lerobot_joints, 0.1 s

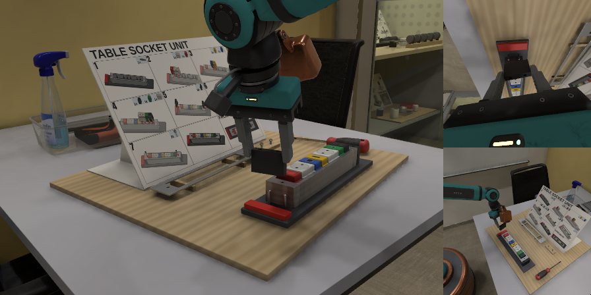R joints -20 -3 113 -20 64 77, 626 135 128, 23 -25 -94, 75 66 1, 54. Camera 61 414 335, 90 -32 -30, -35 -94 -3
{"j1.pos": -20.2, "j2.pos": -2.8, "j3.pos": 112.9, "j4.pos": -20.3, "j5.pos": 63.7, "j6.pos": 77.2, "grip.pos": 49}

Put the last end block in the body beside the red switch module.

{"j1.pos": -19.8, "j2.pos": -1.0, "j3.pos": 113.3, "j4.pos": -22.5, "j5.pos": 65.4, "j6.pos": 88.7, "grip.pos": 40}
